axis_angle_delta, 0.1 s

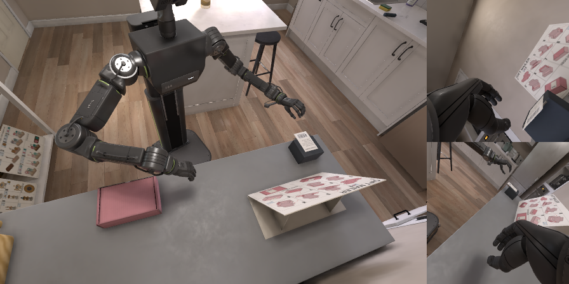R 476 -198 966, -3 -7 -100, 35 94 -7, 19, tips 13 24 105, 17 56 105, 3 55 105, -11 56 102, -23 58 92. L 516 460 955, 88 8 -47, -47 15 -87, 35, tips 13 -15 104, 18 -63 105, 3 -63 105, -10 -64 102, -23 -66 91. Base. Camera 773 -322 1689, -41 36 -84, 58 81 7

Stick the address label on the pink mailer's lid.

right position: 0.0 0.0 0.0; gripper: 1.9; thumb: 0.0 0.0 0.0; index: 0.0 -0.1 0.1; middle: 0.0 0.0 0.1; ring: 0.0 0.0 0.0; little: 0.0 0.0 0.0
left position: 1.1 -0.2 -1.2; rotation: 0.85 0.53 0.03 0.2; gripper: 3.5; thumb: 0.0 0.1 0.0; index: 0.0 0.0 0.0; ring: 0.0 0.0 0.0; little: 0.0 0.0 0.0
base: 0.0 0.0 0.0
